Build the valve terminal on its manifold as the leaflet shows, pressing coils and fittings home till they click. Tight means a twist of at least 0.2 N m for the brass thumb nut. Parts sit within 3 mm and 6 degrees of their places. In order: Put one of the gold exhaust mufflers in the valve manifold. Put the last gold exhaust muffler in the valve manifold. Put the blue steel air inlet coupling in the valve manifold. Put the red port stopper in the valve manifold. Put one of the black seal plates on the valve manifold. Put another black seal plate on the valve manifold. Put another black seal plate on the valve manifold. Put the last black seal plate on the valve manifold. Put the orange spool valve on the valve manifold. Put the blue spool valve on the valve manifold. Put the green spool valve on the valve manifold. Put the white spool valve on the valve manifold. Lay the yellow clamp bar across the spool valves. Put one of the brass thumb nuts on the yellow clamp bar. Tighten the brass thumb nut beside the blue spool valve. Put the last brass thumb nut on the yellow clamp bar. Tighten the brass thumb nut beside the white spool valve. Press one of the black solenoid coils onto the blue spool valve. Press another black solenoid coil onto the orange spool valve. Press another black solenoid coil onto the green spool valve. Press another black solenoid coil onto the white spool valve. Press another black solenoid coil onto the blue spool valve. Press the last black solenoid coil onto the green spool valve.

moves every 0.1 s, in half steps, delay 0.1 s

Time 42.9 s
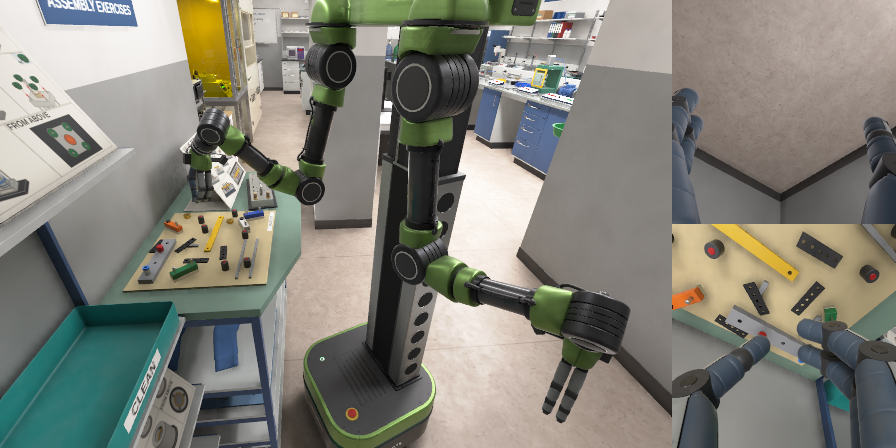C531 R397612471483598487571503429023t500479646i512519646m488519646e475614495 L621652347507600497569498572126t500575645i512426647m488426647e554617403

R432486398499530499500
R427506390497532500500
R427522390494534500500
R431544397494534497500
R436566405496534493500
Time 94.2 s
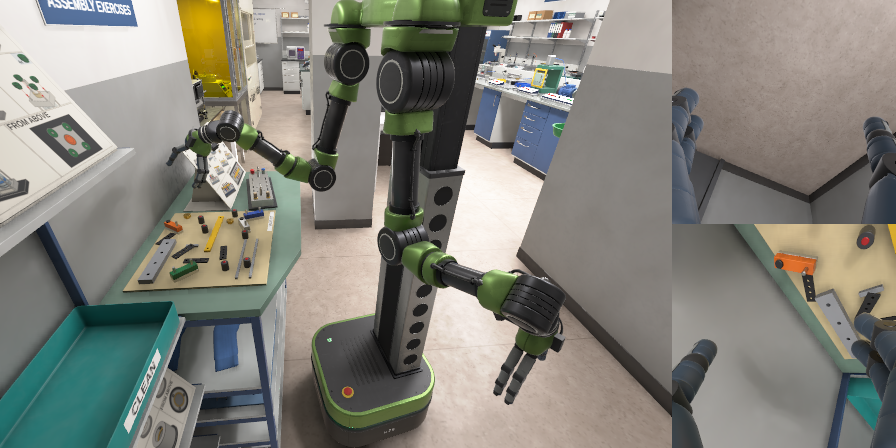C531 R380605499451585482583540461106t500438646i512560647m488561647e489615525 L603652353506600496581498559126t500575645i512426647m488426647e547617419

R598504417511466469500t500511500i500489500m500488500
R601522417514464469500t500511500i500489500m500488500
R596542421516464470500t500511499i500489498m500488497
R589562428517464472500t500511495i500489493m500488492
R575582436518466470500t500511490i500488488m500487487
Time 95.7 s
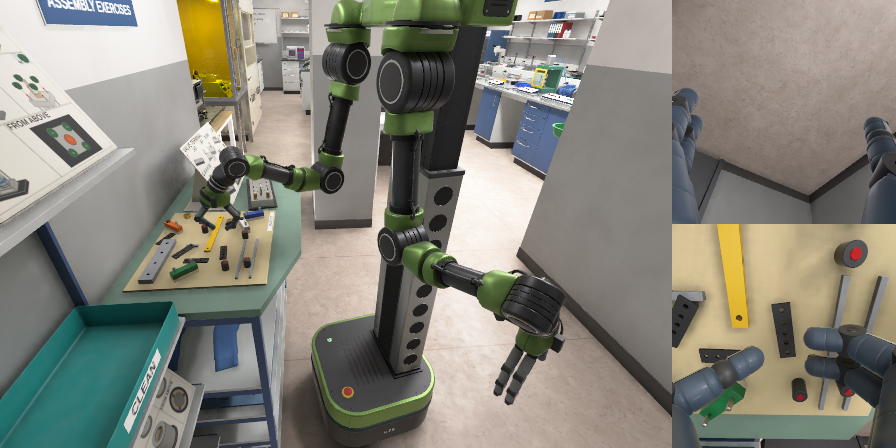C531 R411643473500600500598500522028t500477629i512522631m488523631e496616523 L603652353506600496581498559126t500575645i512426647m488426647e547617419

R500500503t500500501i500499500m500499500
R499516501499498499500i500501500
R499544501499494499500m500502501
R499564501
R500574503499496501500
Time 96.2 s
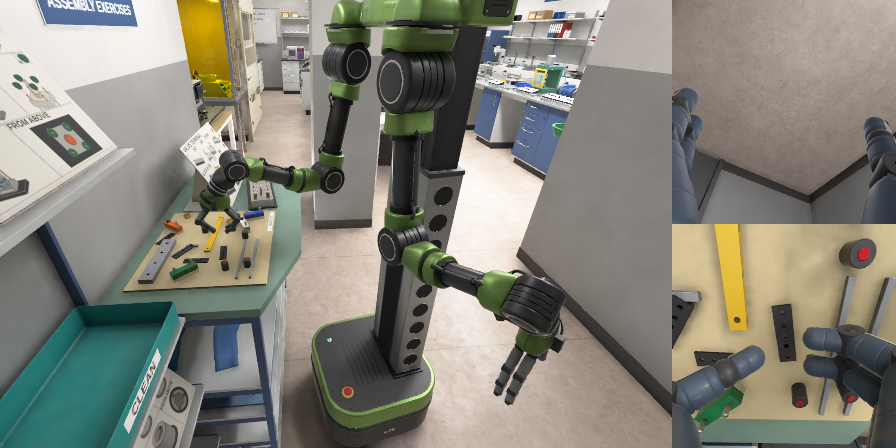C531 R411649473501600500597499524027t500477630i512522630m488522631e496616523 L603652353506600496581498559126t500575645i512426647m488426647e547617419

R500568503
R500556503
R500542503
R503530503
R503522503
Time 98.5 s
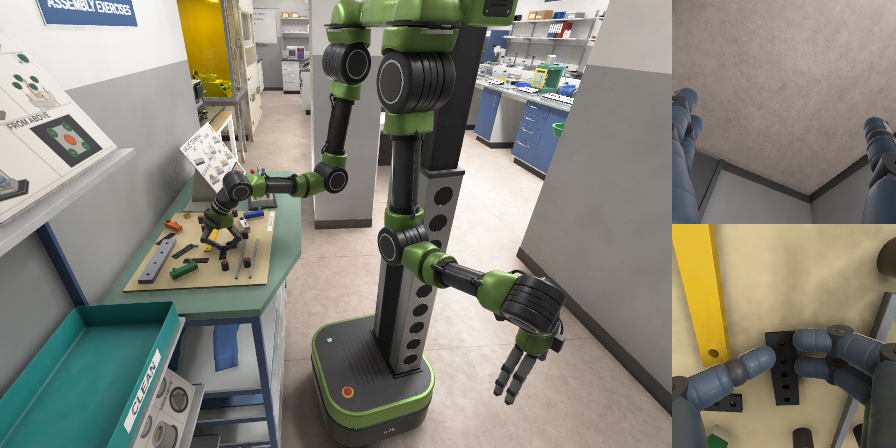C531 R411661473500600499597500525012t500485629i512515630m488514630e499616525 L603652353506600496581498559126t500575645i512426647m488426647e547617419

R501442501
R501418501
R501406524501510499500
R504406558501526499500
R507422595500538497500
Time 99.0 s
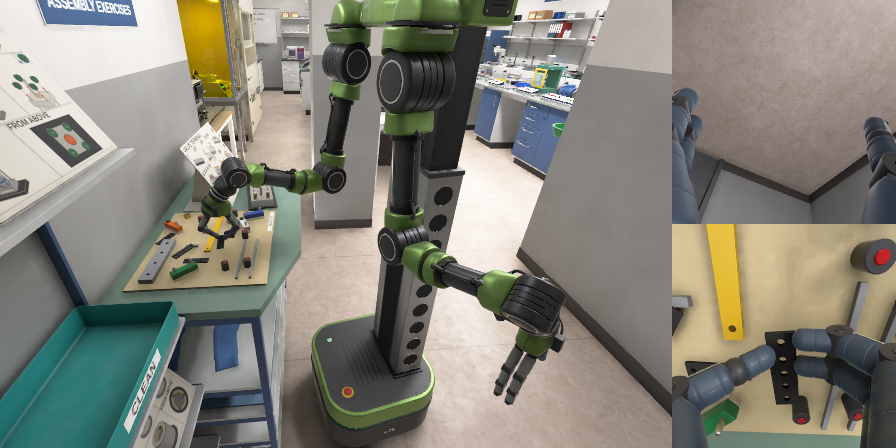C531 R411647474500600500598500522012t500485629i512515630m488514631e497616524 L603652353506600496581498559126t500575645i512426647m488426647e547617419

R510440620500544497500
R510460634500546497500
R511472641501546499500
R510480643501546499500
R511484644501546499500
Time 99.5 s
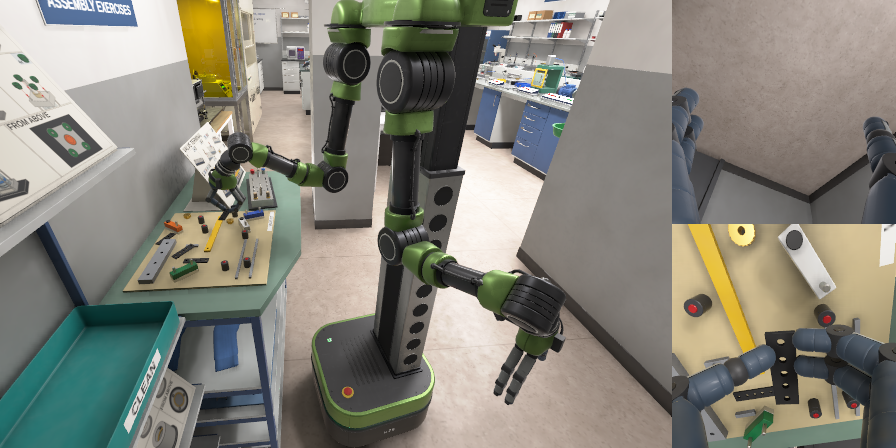C531 R412636499501600499600499491012t500485629i512515630m488514631e502617529 L603652353506600496581498559126t500575645i512426647m488426647e547617419

R510488646501546496500
R510490646500546497500
R510492646500546497500
R511496644501548499500
R511498644501548499500
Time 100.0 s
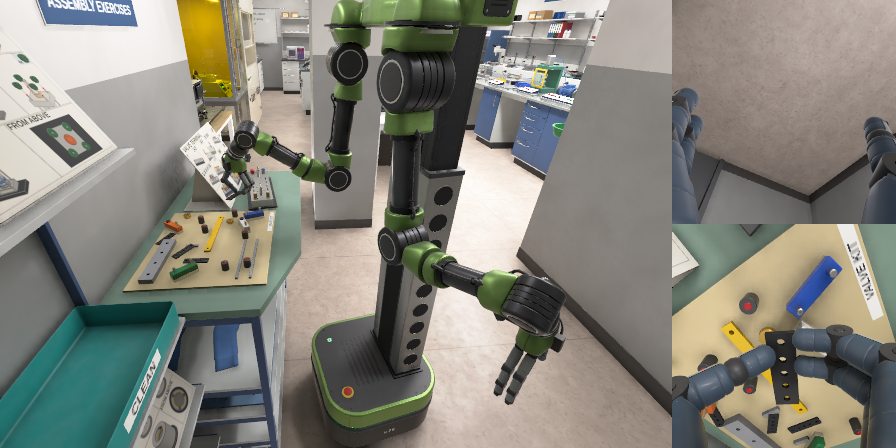C531 R414634529502600497591497458012t500485629i512515630m488514631e505617532 L603652353506600496581498559126t500575645i512426647m488426647e547617419

R511498644501546499500
R510498646501546499500
R510500646500546497500
R510502646500548497500
R510502646500546497500
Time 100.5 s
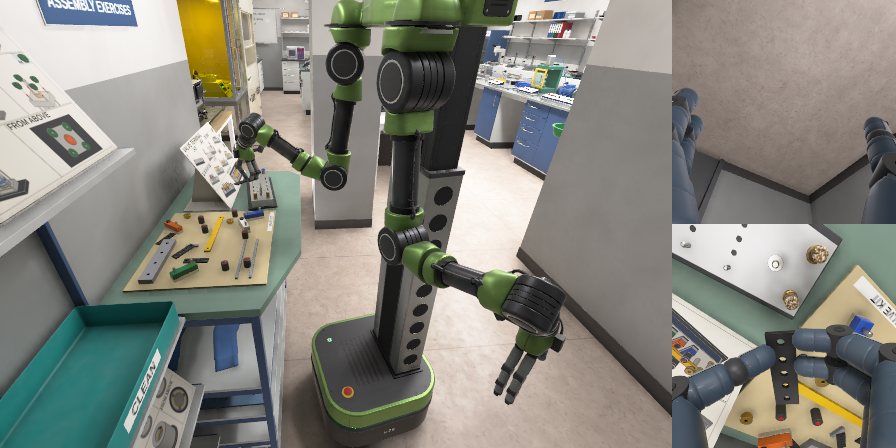C531 R416633559502600496572495431012t500485629i512515630m488514631e501617535 L603652353506600496581498559126t500575645i512426647m488426647e547617419

R510504646501546499500
R510506646501546499500t500504498i500499501
R510508646501546499500
R510510643501546499500
R510516629501542499500
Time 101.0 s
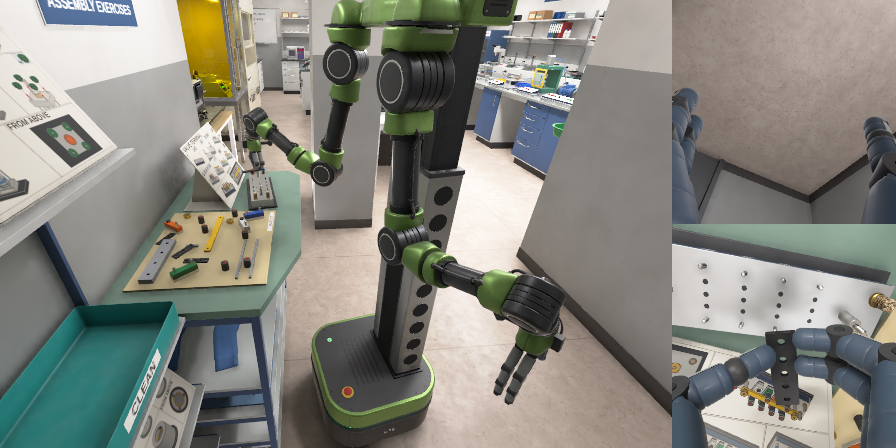C531 R418634589502600494545494411012t500485629i512515631m488515631e493615543 L603652353506600496581498559126t500575645i512426647m488426647e547617419

R508520605500536500500
R506520571500524500500i500498499
R504512538
hold
hold
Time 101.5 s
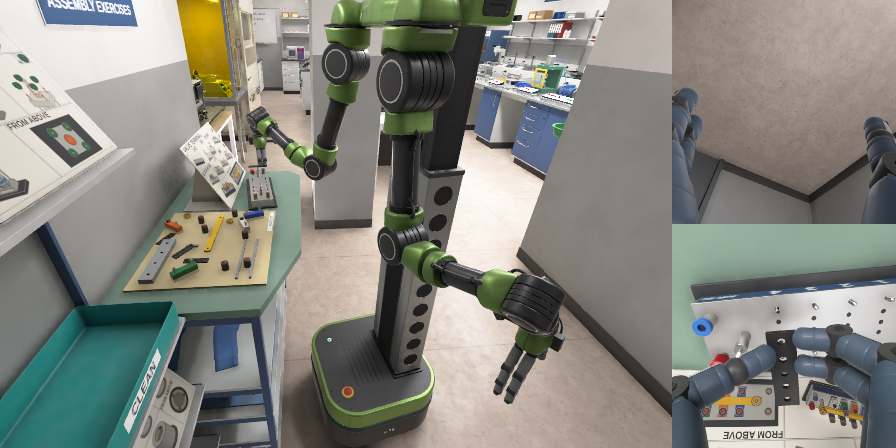C531 R419638606501600493527493404012t500486629i512515631m488515631e489614548 L603652353506600496581498559126t500575645i512426647m488426647e547617419

hold
hold
hold
R501500501500502500500
R501500499
hold
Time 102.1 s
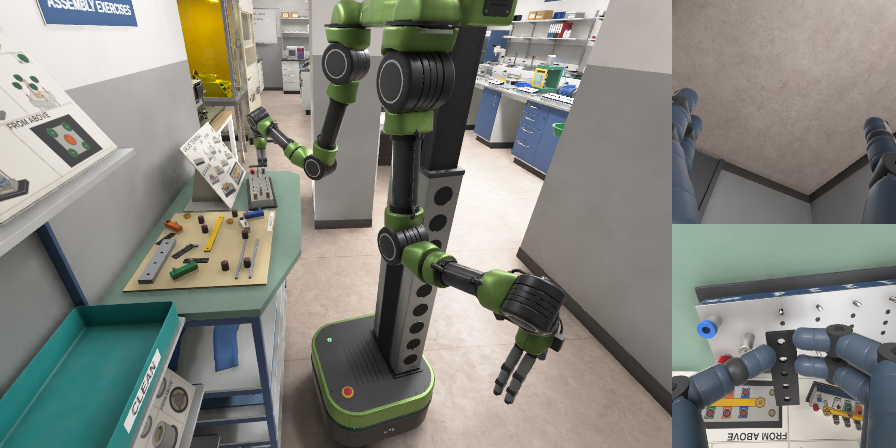C531 R419638606501600494526494404012t500486629i512515631m488515631e489614548 L603652353506600496581498559126t500575645i512426647m488426647e547617419

hold
hold
hold
R504504499501498499500
R507514499501498496500
R506538497501498496500
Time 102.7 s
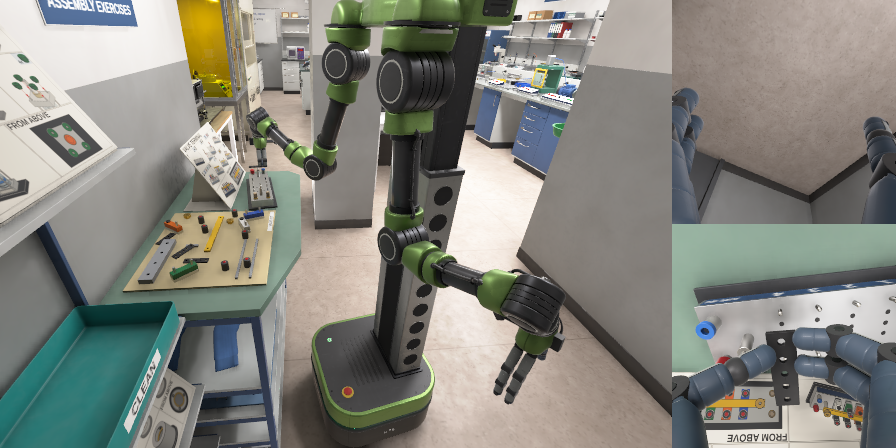C531 R419639606502600494526494404012t500486629i512515631m488515631e489614547 L603652353506600496581498559126t500575645i512426647m488426647e547617419

R504558499
R501560499
R503550500
R503530500
hold
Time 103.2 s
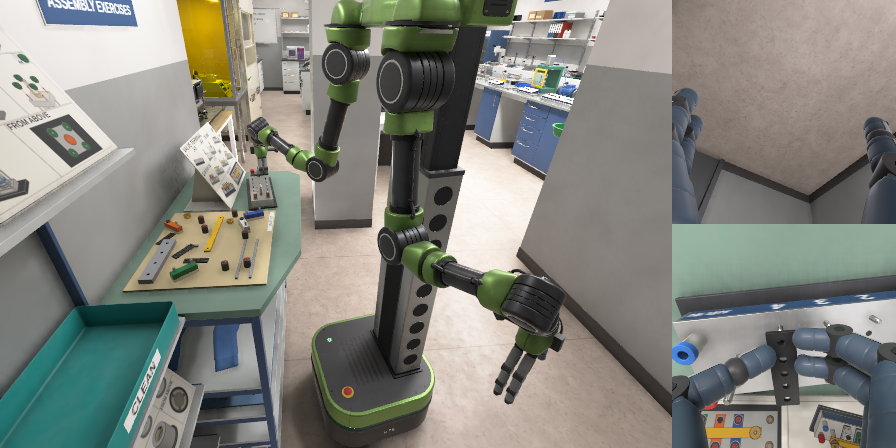C531 R420649606504600494526494404012t500486629i512515631m488515631e491615546 L603652353506600496581498559126t500575645i512426647m488426647e547617419

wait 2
R500500500
hold
R501504501
R501504501
R501506501i500497498
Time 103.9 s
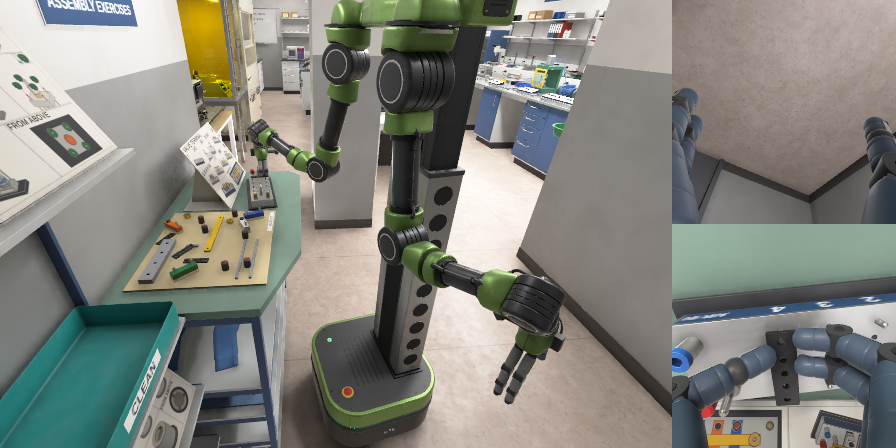C531 R420650606504600495526494404012t500486629i512515631m488515631e492615545 L603652353506600496581498559126t500575645i512426647m488426647e547617419

R501508501
R501510501501500499500
R503510500
R501510499
R501514499
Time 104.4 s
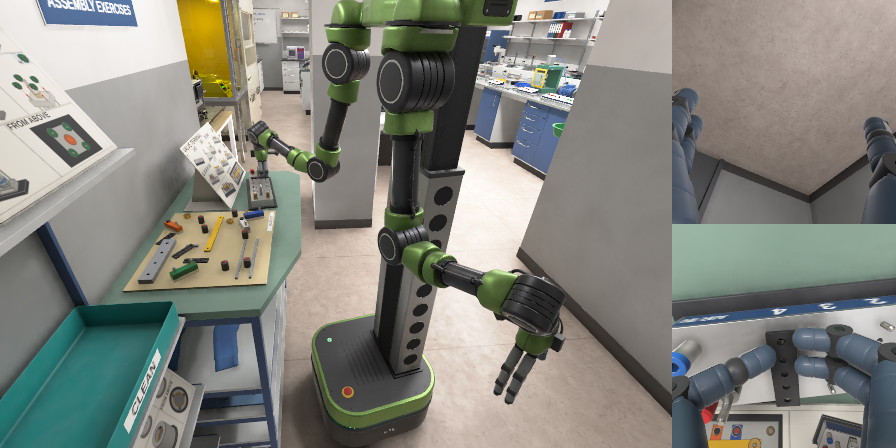C531 R420652606504600495526494404012t500485629i512515631m488515631e492615545 L603652353506600496581498559126t500575645i512426647m488426647e547617419

hold
R501504501
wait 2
Rt500502499i500499499m500498499
Rt500501500i500499500m500499500
Rt500498500i500502500m500502500
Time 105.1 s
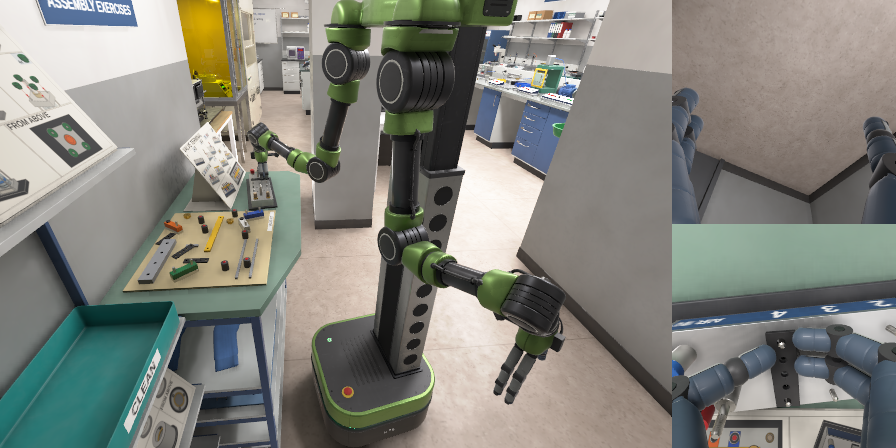C531 R419654606504600495526494404012t500485629i512515631m488515631e492615545 L603652353506600496581498559126t500575645i512426647m488426647e547617419

Rt500497500i500503500m500503500
Rt500496500i500504500m500504500
Rt500497500
Rt500498500
hold
R500492500t500499500
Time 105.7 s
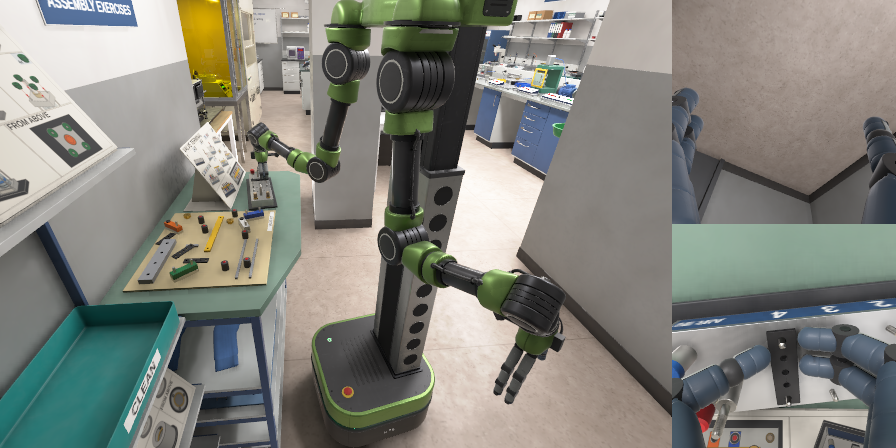C531 R420654606504600495526494404020t500481629i512519631m488519631e492615545 L603652353506600496581498559126t500575645i512426647m488426647e547617419

R501480501
R501458501
R501432501
R497416486500496500500
R490408459500490500500
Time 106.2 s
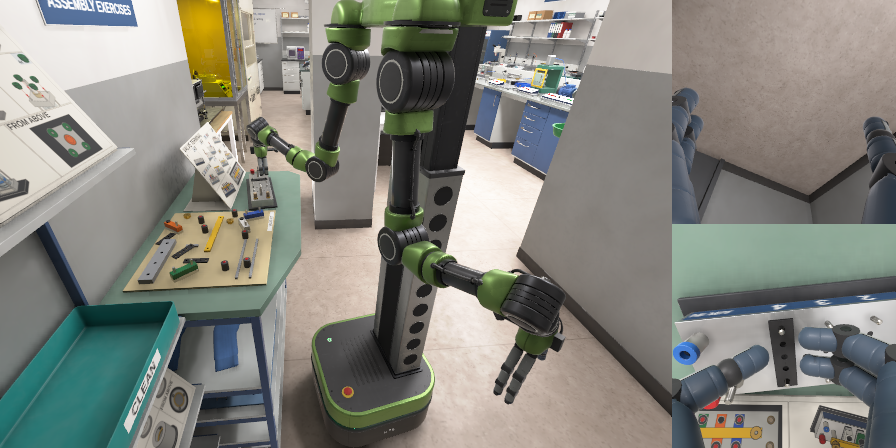C531 R419644605504600496527495404021t500480629i512519631m488519631e490614546 L603652353506600496581498559126t500575645i512426647m488426647e547617419

R482420425500482500500
R472440395500476500500
R463462375500472500500
R458478367500470503500
R454486366500470503500
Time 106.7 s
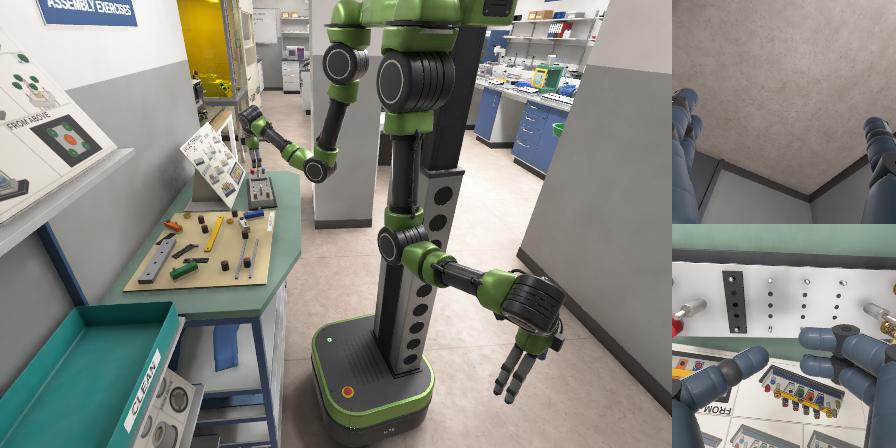C531 R413632585504600497543496410021t500480629i512519631m488519631e489615542 L603652353506600496581498559126t500575645i512426647m488426647e547617419

R449490367499470501500
R445492368499470501500
R442494368499470501500
R441498370500468503500
R438500370500468503500
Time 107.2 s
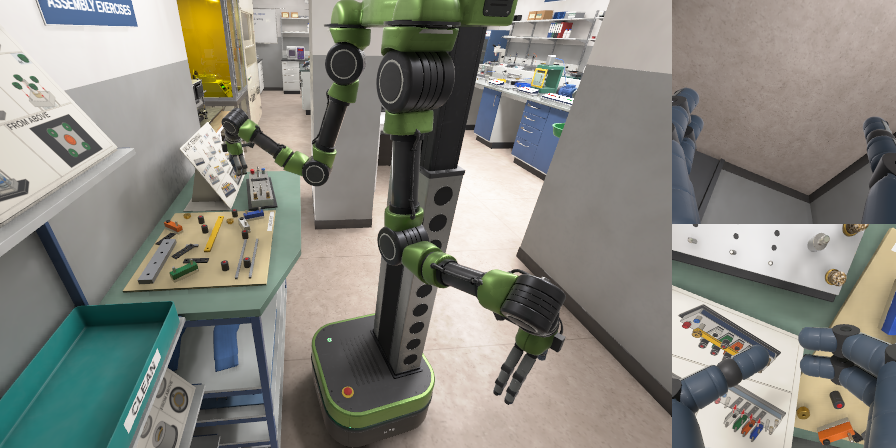C531 R401631557504600499561497421021t500480629i512519631m488519631e486614536 L603652353506600496581498559126t500575645i512426647m488426647e547617419

R435502373500470503500
R434502374499470501500
R431504377497470503500
R429506378497470503500
R428508380499470504500
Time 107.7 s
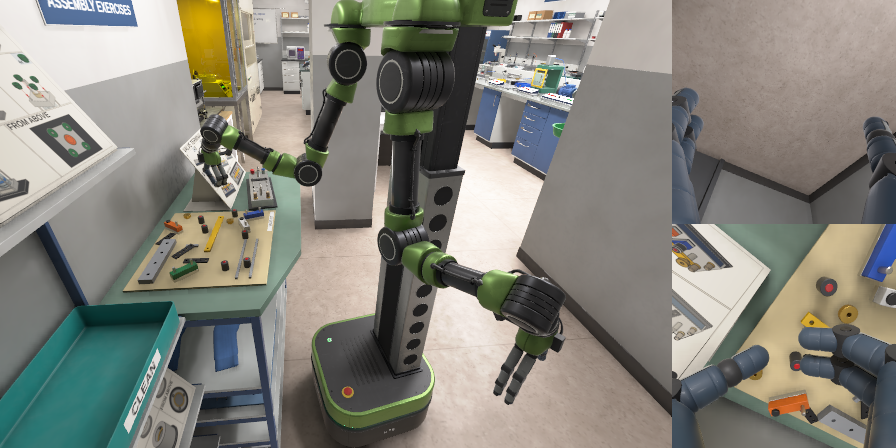C531 R386632530503600500577498437021t500480629i512519631m488519631e476611529 L603652353506600496581498559126t500575645i512426647m488426647e547617419

R425510380500470503500
R422516383500470503500
R420520385497470503500
R418528390497470503500
R417536394499470504500
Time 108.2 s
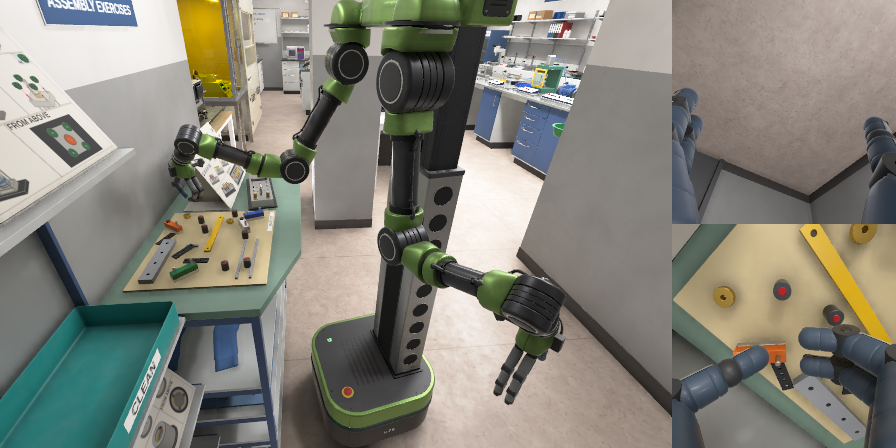C531 R370635505502600500589498455021t500480629i512519631m488519631e464604520 L603652353506600496581498559126t500575645i512426647m488426647e547617419

R425550408499470504500
R439564428499472504500
R460562455497480503500
R480540477
hold
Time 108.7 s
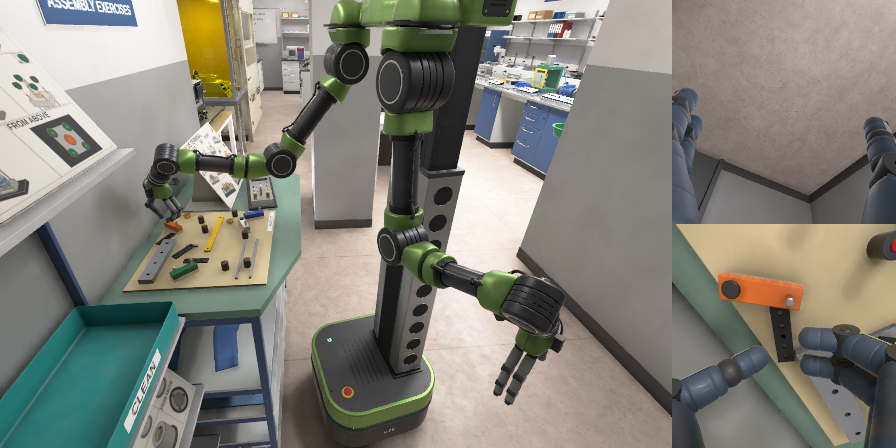C531 R358647490501600500596499471021t500480629i512519631m488519631e455597514 L603652353506600496581498559126t500575645i512426647m488426647e547617419

hold
hold
hold
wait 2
R501500504
hold
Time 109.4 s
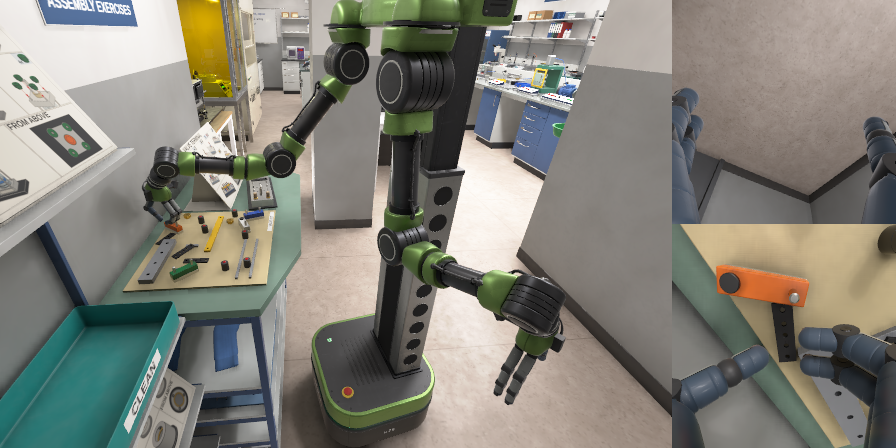C531 R357647490500600499596500471021t500480629i512519631m488519631e456597514 L603652353506600496581498559126t500575645i512426647m488426647e547617419

R501498504
hold
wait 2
R500504500501498501500
R500514497
R500536497
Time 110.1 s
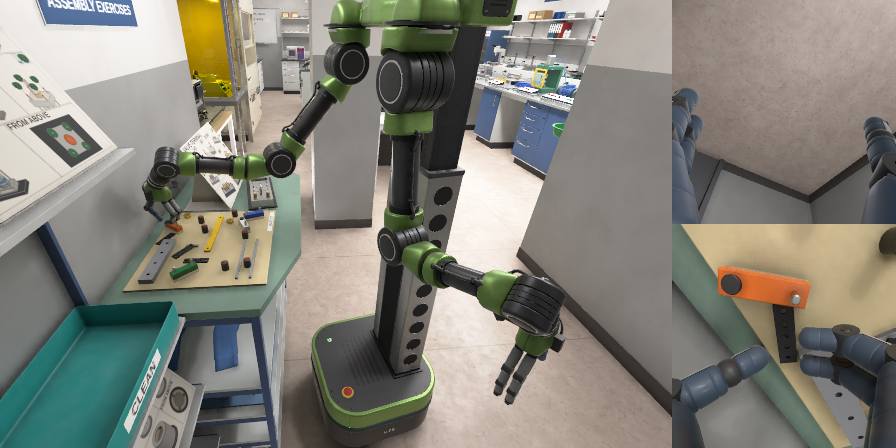C531 R357648490500600500596500472021t500480629i512519631m488519631e456597514 L603652353506600496581498559126t500575645i512426647m488426647e547617419

R501556499
R501562501
R501556501
R501542501
R501530501
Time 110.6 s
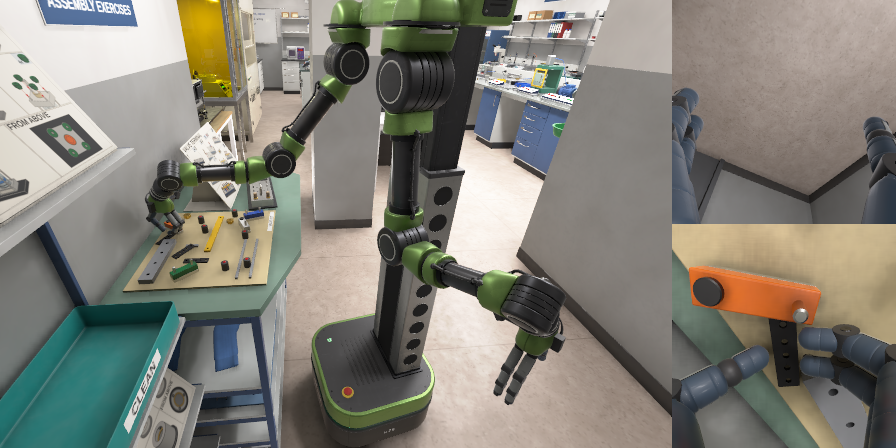C531 R357659490500600500596500472021t500480629i512519631m488519631e455597514 L603652353506600496581498559126t500575645i512426647m488426647e547617419

R501520501
R500512503
R500506503
hold
hold
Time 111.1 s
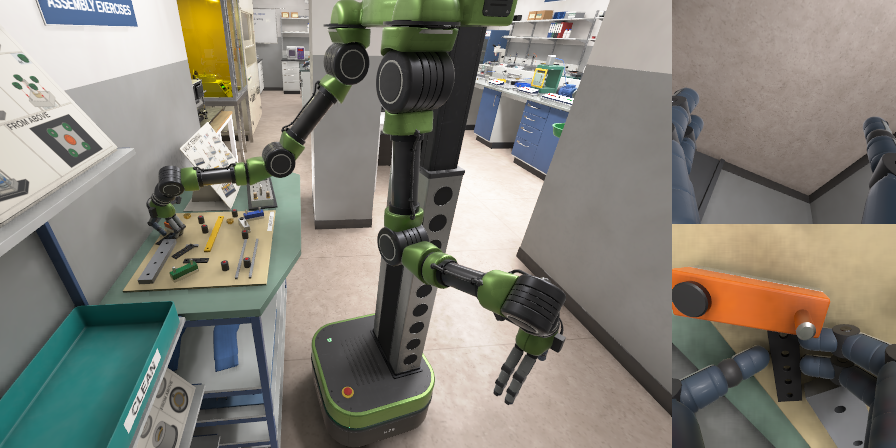C531 R357662490499600500596501472021t500481629i512519631m488519631e455597513 L603652353506600496581498559126t500575645i512426647m488426647e547617419

Rt500499501
hold
Rt500498501
Rt500504501i500495500m500494500
hold
Rt500505500i500495499
Rt500500499i500499499m500499499
Rt500502498i500498499m500498498
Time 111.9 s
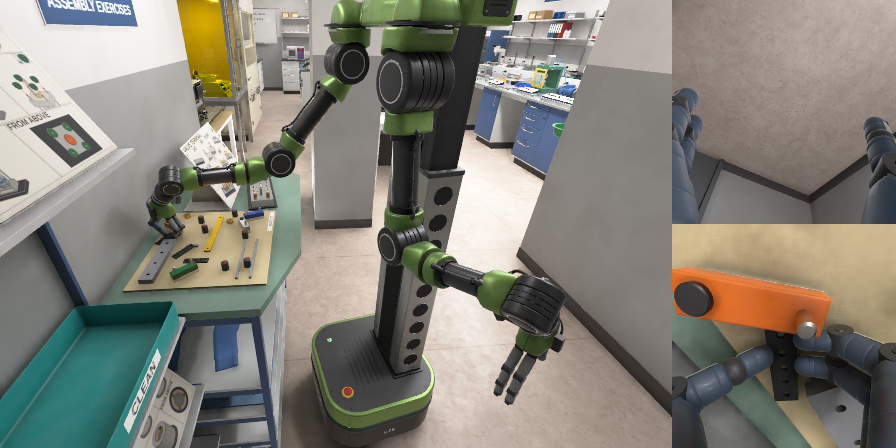C531 R357662490499600500596501472013t500484629i512515630m488514630e455597513 L603652353506600496581498559126t500575645i512426647m488426647e547617419

Rt500503498i500498499m500497498
R503498503
R503492503
R501480501
R501466501
R501446501
R501424501
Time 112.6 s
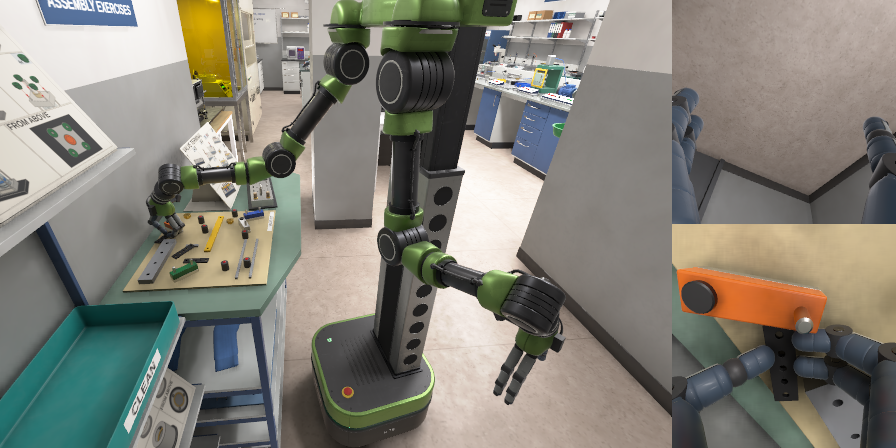C531 R357659490499600500596501472012t500485629i512514630m488514630e456597514 L603652353506600496581498559126t500575645i512426647m488426647e547617419

R514408511499506499500
R537404531500516497500
R564416555500526497500
R582436576500530497500
R593456591500534497500
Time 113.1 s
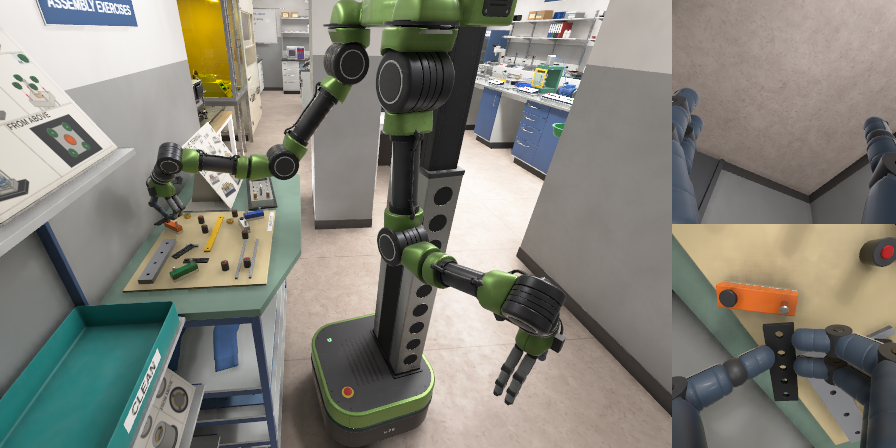C531 R363641495500600500593500463012t500485629i512514630m488514630e462602517 L603652353506600496581498559126t500575645i512426647m488426647e547617419

R596470599500534497500
R595478603500534497500
R593484605499534496500
R592486609499534496500
R589490612499534496500
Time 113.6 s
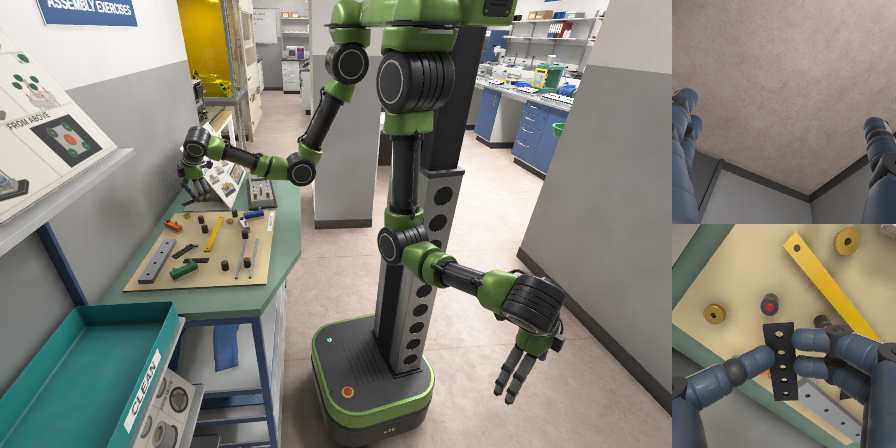C531 R383635516501600499581499442012t500485629i512514630m488514630e476611525 L603652353506600496581498559126t500575645i512426647m488426647e547617419

R586492615500534497500
R585494616500534497500
R582496616500534497500
R579498619499534499500
R575500620499534499500
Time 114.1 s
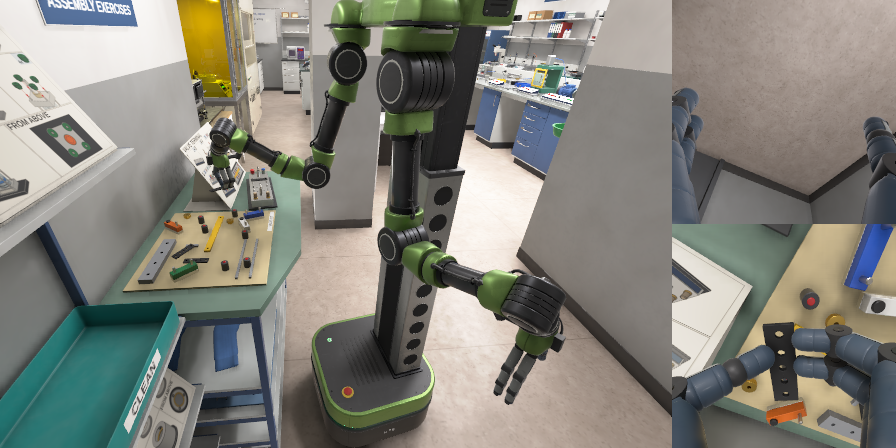C531 R400634539502600497565497424012t500485629i512514630m488514630e489615532 L603652353506600496581498559126t500575645i512426647m488426647e547617419

R572502623500534497500
R569504623500534497500
R568506625500534497500
R563508626499534499500
R559512627499534499500
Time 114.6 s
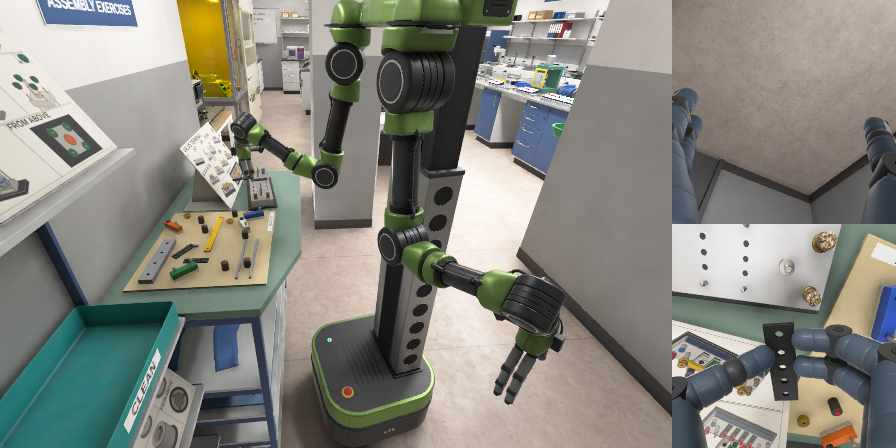C531 R415634565502600495544495410012t500485629i512514630m488514630e497616536 L603652353506600496581498559126t500575645i512426647m488426647e547617419

R549526615500530500500
R537548591501524499500
R524564561501516499500
R513566533
R506552514
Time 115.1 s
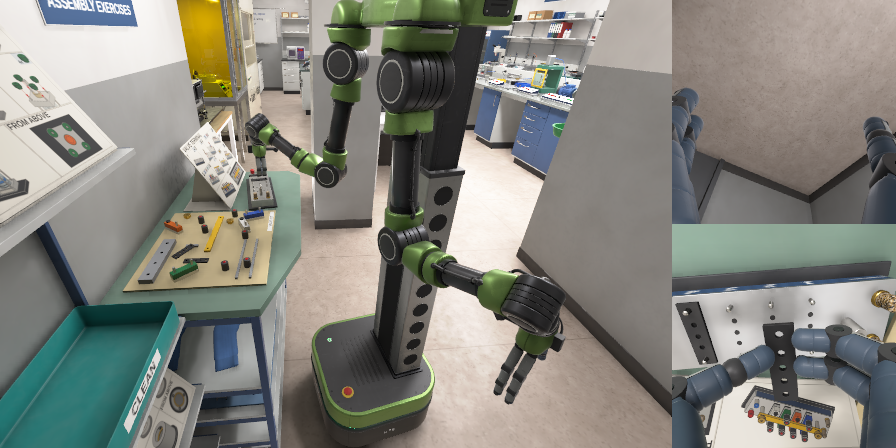C531 R423643585502600494527494404012t500485629i512514630m488514630e500617538 L603652353506600496581498559126t500575645i512426647m488426647e547617419

R503530503
hold
hold
R500500500
hold
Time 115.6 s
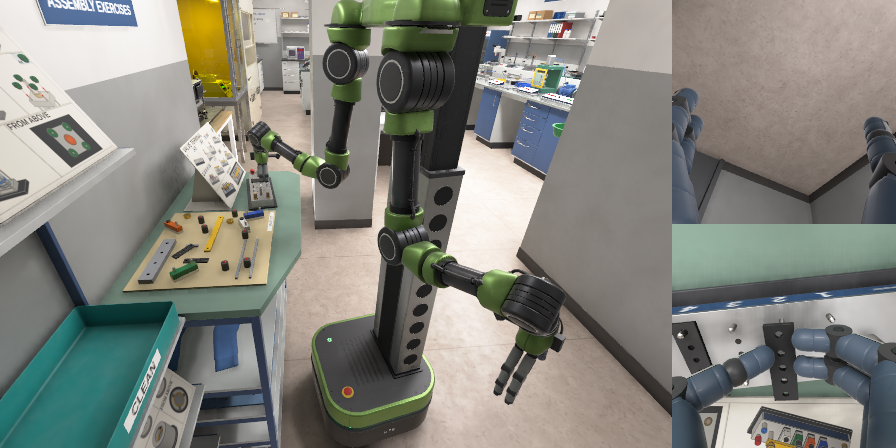C531 R423648585502600494527494404012t500485629i512514630m488514630e502617537 L603652353506600496581498559126t500575645i512426647m488426647e547617419

hold
hold
Rt500503498
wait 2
R500504497
R501508496
R501512496
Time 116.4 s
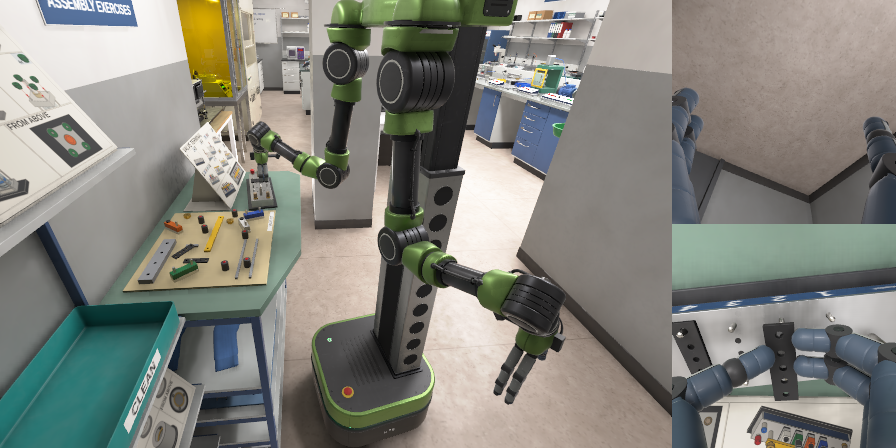C531 R423648585502600495527494404012t500485628i512514630m488514630e502617537 L603652353506600496581498559126t500575645i512426647m488426647e547617419

R501512499
R501512499
R501510499
R501510501
R501510501
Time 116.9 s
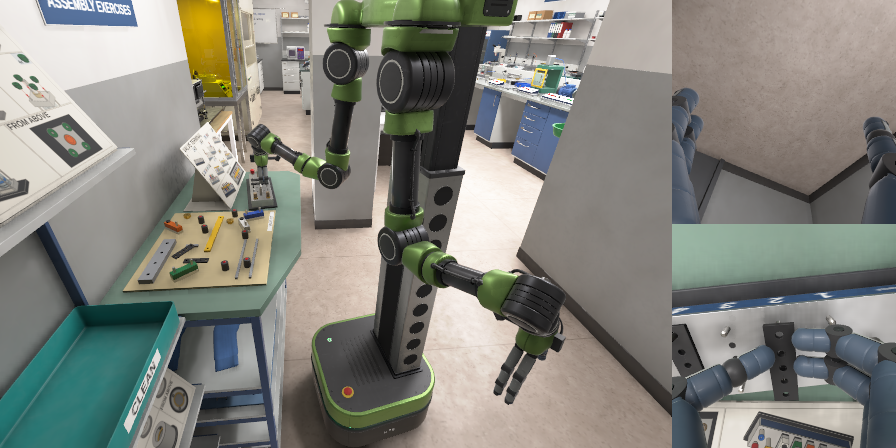C531 R423651584502600494526494404012t500485628i512514630m488514630e503617537 L603652353506600496581498559126t500575645i512426647m488426647e547617419

R501512501
R501512501
R501512501
R501510501
hold
